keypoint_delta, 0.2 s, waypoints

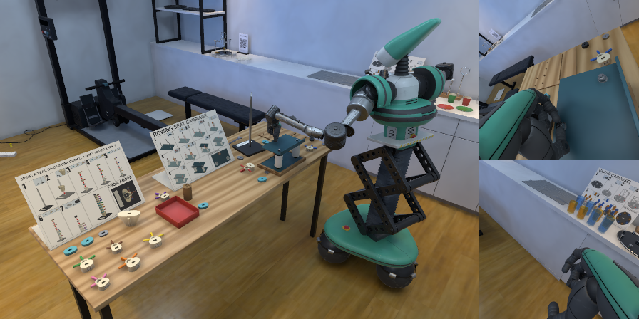R 884 771 2270, -32 94 13, 36 -1 93, 34, tips 16 13 110, 15 80 110, 6 44 74, -10 40 66, -21 39 60. L 205 815 1651, 0 100 -1, -24 -1 -97, 2, tips 18 -34 106, 18 -59 107, 6 -44 71, -10 -40 63, -21 -39 57. Base. Camera 940, 0 49 87, 100 -1 0

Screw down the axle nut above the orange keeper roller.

R500500500498500496501500504t500500500i500500500m500500500r500500499l500500499 L499501500506501495496501505t500503501i500497500m500500500r500500500l500500500 B500500500
